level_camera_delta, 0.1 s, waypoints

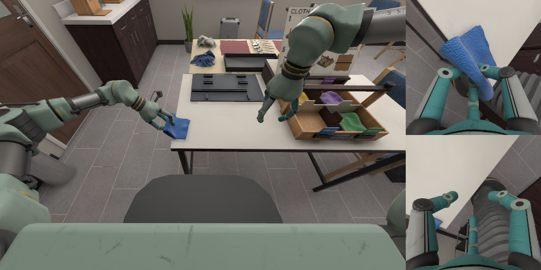R 233 346 339, -1 100 0, 8 0 -100, 64, tips 0 -41 147, 34 20 147, -35 20 147. L -152 499 418, 64 77 -3, 77 -64 -3, 1, tips 0 13 145, 5 -3 142, -5 -3 142. Base. Head 0 54. Camera 526, 0 81 58, 100 0 0

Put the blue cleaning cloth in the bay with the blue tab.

R500500500501501500501t500501500i500500500m501500500 L501490500500500498504t500484490i483510488m517510488 B500500500
